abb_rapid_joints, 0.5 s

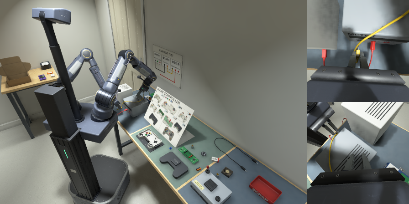R joints -4 52 -43 85 43 75 -145, 470 -261 136, -15 57 -81, 99 14 -8, 23. L joints -35 67 15 114 -111 32 110, 336 -130 54, 31 -24 -92, -61 -79 0, 11. Torso joints 588. Base. Camera -806 -844 980, 79 27 -56, 31 -95 -2
T_ROB_R: MoveAbsJ [-4.1,52.1,-43.1,85.3,42.7,75.3,-145.5], vmax, fine, tool0;
T_ROB_R: g_MoveTo 22.9;
T_ROB_L: MoveAbsJ [-34.6,66.8,15.5,114.4,-110.9,32.0,109.6], vmax, fine, tool0;
T_ROB_L: g_MoveTo 10.9;
Set_torso [587.7];
Set_base [0.0,0.0,0.0];

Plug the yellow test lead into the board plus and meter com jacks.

T_ROB_R: MoveAbsJ [-3.0,53.5,-42.1,85.3,43.2,74.0,-146.3], vmax, fine, tool0;
T_ROB_L: MoveAbsJ [-34.7,67.8,15.5,113.5,-111.1,32.1,109.7], vmax, fine, tool0;
T_ROB_L: g_MoveTo 0.0;
